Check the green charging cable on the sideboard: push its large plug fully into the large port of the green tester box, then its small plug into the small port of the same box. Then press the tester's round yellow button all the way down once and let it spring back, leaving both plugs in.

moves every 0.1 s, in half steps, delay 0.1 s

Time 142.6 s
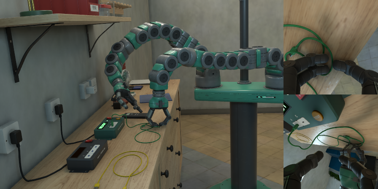C513 R480593608533560427565541564066t500476646i512596634m488524647e497511686 L513617599492600496598508520004t500511630i512489631m488491631e575545630

Lt500496499i500506499m500506499
Lt500496500i500506500m500506500
Lt500496500i500505500
Lt500495499i500500499m500504499
Lt500498498i500502499m500503498
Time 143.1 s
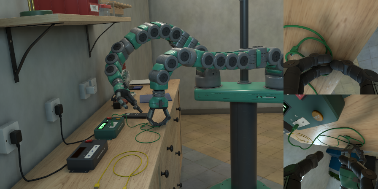C513 R480593608533560427565541564066t500476646i512596634m488524647e497511686 L513617599492600496598508520000t500508631i512494632m488497632e575545630

Lt500497497i500504498m500505497
L500502500t500497497
hold
hold
hold
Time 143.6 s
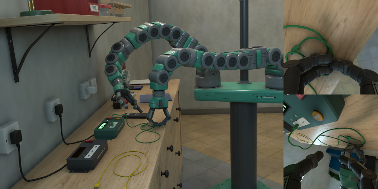C513 R480593608533560427565541564066t500476646i512596634m488524647e497511686 L513617599492600496598508520000t500508630i512495630m488497632e575545630

L500502500
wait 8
L500496500
L500490500
L500484500
L500482500
L502482499
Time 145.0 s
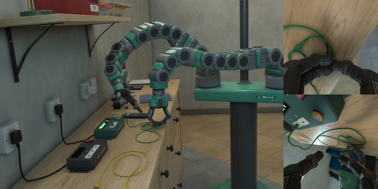C513 R480593608533560427565541564066t500476646i512596634m488524647e497511686 L513615599492600496598508520000t500508630i512496630m488497632e575545630

L503486501
L503490501e501512497
hold
hold
hold
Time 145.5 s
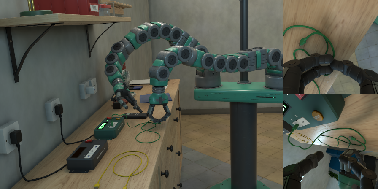C513 R480593608533560427565541564066t500476646i512596634m488524647e497511686 L513612599493600496598508520000t500508630i512496630m488497632e575547629

hold
hold
hold
hold
hold
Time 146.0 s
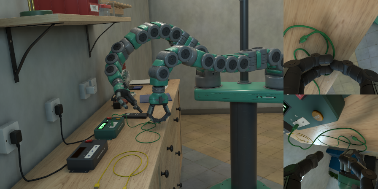C513 R480593608533560427565541564066t500476646i512596634m488524647e497511686 L513612599493600496598508520000t500508630i512496630m488497632e575546629

hold
hold
L497488499499500503500e500480506
L495476497497500503500e501460510
L494464496496500506500e506446511
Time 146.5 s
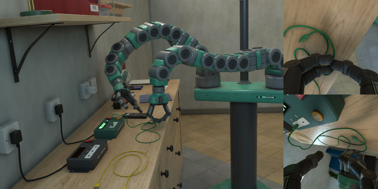C513 R480593608533560427565541564066t500476646i512596634m488524647e497511686 L513611599492600496598509520000t500508630i512496630m488497632e575545630

L495464497496502508500e510442509
L492456494497500510500
L489456493495500510500
L487456492493500511500
L483454489494500513500
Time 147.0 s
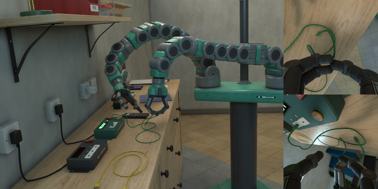C513 R480593608533560427565541564066t500476646i512596634m488524647e497511686 L511601597485599493597516520000t500508630i512496630m488497632e577531632

L480456486494500515500
L478456484492500515500
L476456485491500516500
L478456484492500515500
L480460486494500515500
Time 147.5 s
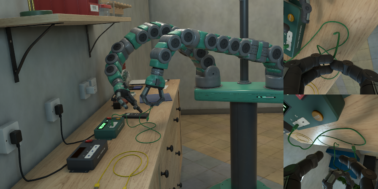C513 R480593608533560427565541564066t500476646i512596634m488524647e497511686 L505589594472595486594530518000t500508630i512496630m488497632e580522633

L481466487494500513500
L485474492495500510500
L490482495496500508500
L494488496497500505500
hold
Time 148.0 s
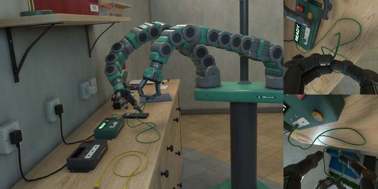C513 R480593608533560427565541564066t500476646i512596634m488524647e497511686 L500580591463591482590540516000t500508630i512496630m488497632e582517633

hold
L500500500
hold
hold
hold
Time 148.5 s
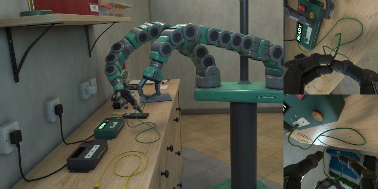C513 R480593608533560427565541564066t500476646i512596634m488524647e497511686 L500580590462591482590541516000t500508630i512496630m488497632e583516633

hold
hold
hold
hold
hold
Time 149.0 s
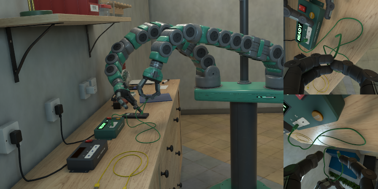C513 R480593608533560427565541564066t500476646i512596634m488524647e497511686 L500580591462591482590541516000t500508630i512496630m488497632e583516633

hold
hold
hold
hold
hold
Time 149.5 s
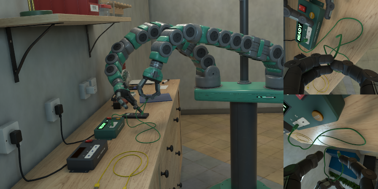C513 R480593608533560427565541564066t500476646i512596634m488524647e497511686 L500580591462591482590541516000t500508630i512496630m488497632e583516633

L500500500505494503500
L498500501511488507500
L498498501517482511500
L499498503520480514500
L501500502520478514500
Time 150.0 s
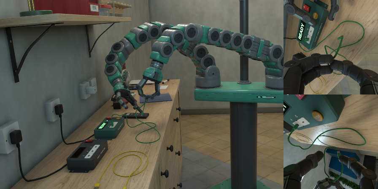C513 R480593608533560427565541564066t500476646i512596634m488524647e497511686 L500580591459590485586543526000t500508630i512497630m488497632e584516632

L497500503520476514500
L495498504520476514500
L501500502522478514500
L499502504522478514500
L497500503520478514500
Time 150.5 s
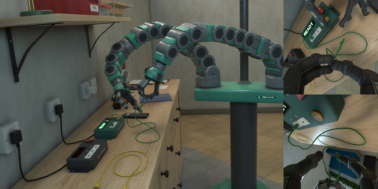C513 R480593608533560427565541564066t500476646i512596634m488524647e497511686 L499579592450586492572546551000t500508630i512497630m488497632e588513629

L499498503520478516500
L499498503520478516500
L499500503520476514500
L497500503520476514500
L497500503519480513500
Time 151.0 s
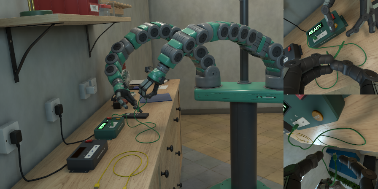C513 R480593608533560427565541564066t500476646i512596634m488524647e497511686 L498579592440580496553543573000t500508630i512497630m488497632e593510627

L499500503517482511500
L498496501514486510500
L499498503509490508500
L501500502505494503500
hold
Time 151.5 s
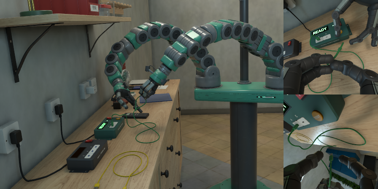C513 R480593608533560427565541564066t500476646i512596634m488524647e497511686 L497579593433574497537536586000t500508630i512497630m488497632e596510627

L500500500500500500500
hold
hold
hold
R502502499496506501500
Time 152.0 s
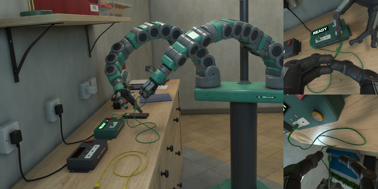C513 R480593608533560427565541564066t500476646i512596634m488524647e497511686 L498579593433574497536535586000t500508630i512497630m488497632e597510627

R506502500490514501500
R508504499484520501500
R512504498482524502500
R512506498482526502500
R512502498482526502500
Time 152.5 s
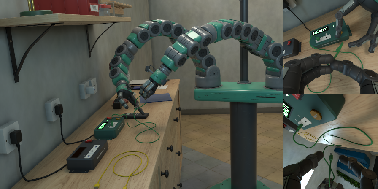C513 R481594607522552417572548549067t500476646i512596634m488524647e500510689 L497579593433574497536535586000t500508630i512497630m488497632e596510627

R511502496484522503500
R515504493486520503500
R513502487490514501500
R511502483494510500500
R508498480
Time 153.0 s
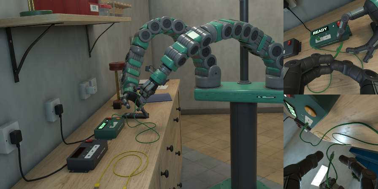C513 R484594605504539408579555527067t500476646i512596634m488524647e503513696 L498579593433574497536535586000t500508630i512497630m488497632e597510627

R509498482
R506498485
R503498490
hold
hold
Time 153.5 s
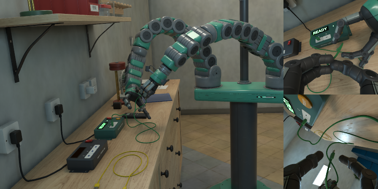C513 R486593601502538408579556525067t500476646i512596634m488524647e504514693 L498579593433574497536536586000t500508630i512497630m488497632e597510627

hold
hold
hold
R500502500
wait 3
R502502499500496506500
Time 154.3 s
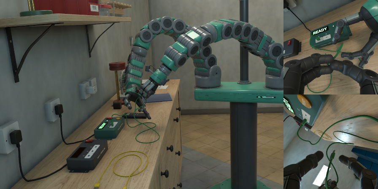C513 R486594601502538408579556525067t500476646i512596634m488524647e504514693 L498579593433574497536536586000t500508630i512497630m488497632e597510627

R503504497502490512500
R503502497503492509500
hold
hold
hold
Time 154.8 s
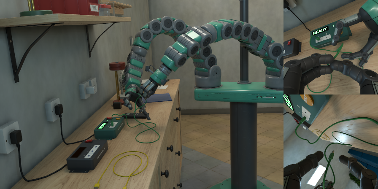C513 R486594601504540408575560529067t500476646i512596634m488524647e505513692 L498579593433574497536536586000t500508630i512497630m488497632e597510627

Rt500516499m500483498
hold
Rm500483498
hold
Rt500503499m500494498
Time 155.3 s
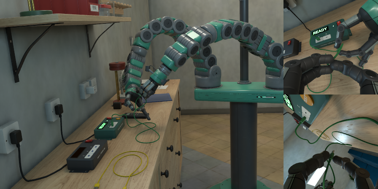C513 R486594601504540408575560529045t500490645i512596634m488509645e505513692 L498579593433574497536536586000t500508630i512497630m488497632e597510627

Rt500504499m500492497
Rt500506498m500490496
Rt500507498m500488495
Rt500508497m500488494
Rt500510495m500487493
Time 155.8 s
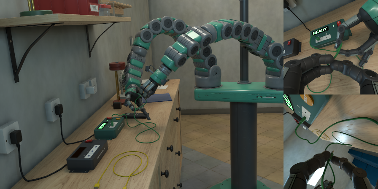C513 R486594601504540408575560529042t500491646i512596634m488506645e505513692 L498579593433574497536536586000t500508630i512497630m488497632e597510627

Rt500511494m500486492
hold
L497500499
R492500496504502501500t500501500m500498499 L490500497499500503500
R483498493511506501500m500497499 L484502495497500505500
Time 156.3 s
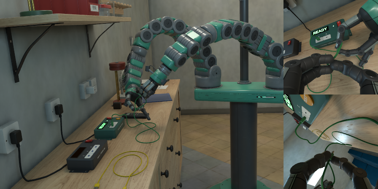C513 R486594601504540408575560529041t500492645i512596634m488506645e505513692 L497579593433574497536536586000t500508630i512497630m488497632e596510627

R475496489517508501500t500502499m500495498 L475504494498500507500
R470496487522510501500t500504497m500493497 L469504489498500507500
R468494486523510501500t500506496m500491496 L466504488496500508500e477536506
R468494486523510501500t500508495m500490496 L466504488496500508500
R466494486522510501500 L466506493496500508500
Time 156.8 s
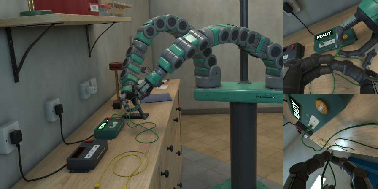C513 R479594598498553415577555533043t500491645i512596634m488506645e509507684 L490579591429570496534539585000t500508630i512497630m488497632e592516627

R466496486522512501500 L468506492497500510500
R466500486522512501500t500501501m500497499 L471514495496500508500
R464500487522510501500t500503501m500496498 L474514492497500505500
R465508489522510501500t500505500m500495497 L475512494497500505500
R465514491520510502500t500508498m500493496 L477514493498498507500
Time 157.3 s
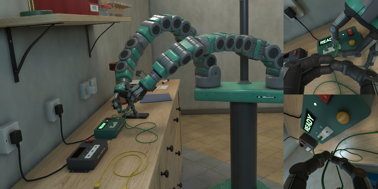C513 R471593595492568427579549536043t500491645i512596634m488506645e514503672 L483581589425566495532543584000t500508630i512497630m488497632e587526628

R470518491517510501500t500510496m500491496 L477520495
R475518494513508502500t500511494m500489495 L480520496499500504500
R482516496509506501500 L482516496
R487514498 L484514495497500503500
R493512498t500498499m500495498 L486512496
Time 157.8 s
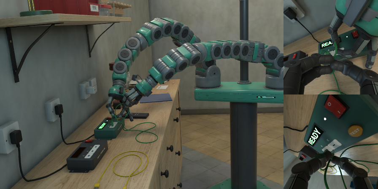C513 R463598593486579440582543538041t500494645i512596634m488507645e514507666 L476586587423563494530545584000t500508630i512497630m488497632e583535627

R500510500500500500500t500497499m500492497 L490510497499500503500
R502506499t500497499m500490496
Rt500500499m500489496 L497498499
Rt500505498
Rt500511497
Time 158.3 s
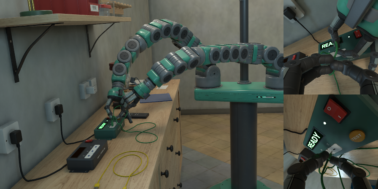C513 R462600593486579440582543538044t500488645i512596634m488503644e513509665 L474588587422562493529547583000t500508630i512497630m488497632e581539627

hold
hold
Rt500506498m500502499
Rt500508497
R500500500504502499500t500510495m500500497
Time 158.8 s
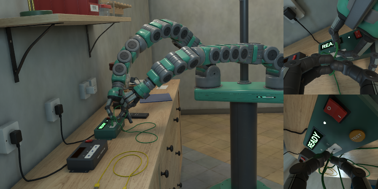C513 R462600593486579440582543538043t500491645i512596634m488505645e513509665 L474588587422562493529547583000t500508630i512497630m488497632e581539627

R500502500506506500500t500511494m500496496
R501502502508508499500m500492496
R503504503510510499500t500507496m500487496
R503502501508508499500
hold
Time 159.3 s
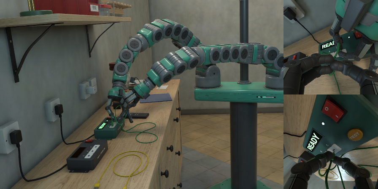C513 R462601593484582446584540536040t500496643i512596634m488510644e516508663 L474588587422562493529547583000t500508630i512497630m488497632e581539627

hold
hold
hold
hold
hold
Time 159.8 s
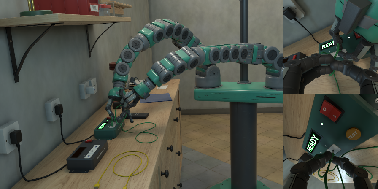C513 R462601593483583447585540535040t500494644i512596634m488508645e517508662 L474588587422562493529547583000t500508630i512497630m488497632e581539627

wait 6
R498500501499496496500
R496502499497494492500
R495502497497492491500
R499500496496492489500
R497498497496492489500
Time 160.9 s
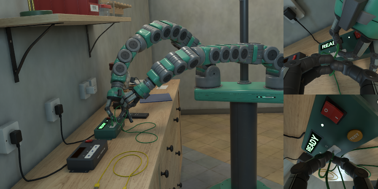C513 R462601593488583446585537538040t500494644i512596634m488508645e512510664 L474588587422562493529547583000t500508630i512497630m488497632e581539627

R494500500497494491500
R496500499497494491500
R497500497497492491500
hold
hold
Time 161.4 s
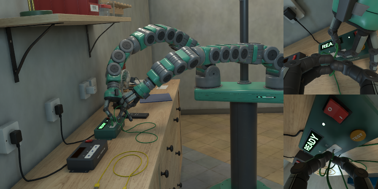C513 R461601593498582443586530542040t500495644i512596634m488508645e504513668 L474588587422562493529547583000t500508630i512497630m488497632e581539627

hold
hold
R503500501
hold
hold
hold
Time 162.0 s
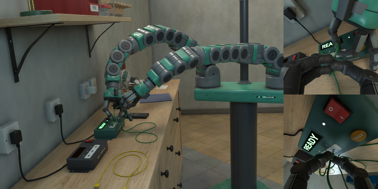C513 R461601593500582443585529543040t500495644i512596634m488508645e504514668 L474588587422562493529547583000t500508630i512497630m488497632e581539627

R500502500
R500504500
hold
R500504500
R500504500
R502506499
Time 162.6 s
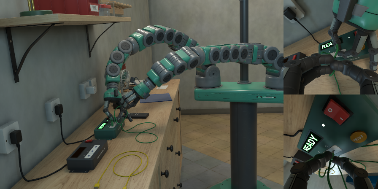C513 R461602593500582443585529543040t500495643i512596634m488508645e504514668 L474588587422562493529547583000t500508630i512497630m488497632e581539627

Rt500497501m500493498
Rt500497502m500491497
R500504500m500488496
Rt500502500m500487496
Rt500506498m500488496
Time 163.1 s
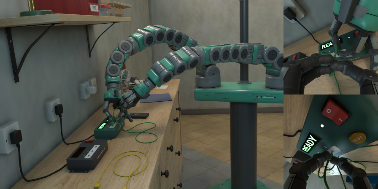C513 R461602593500582443585529543043t500490646i512596634m488504644e504514668 L474588587422562493529547583000t500508630i512497630m488497632e581539627

Rt500511495m500490496
hold
hold
R500500500t500503499m500502499
Rt500505498m500503498
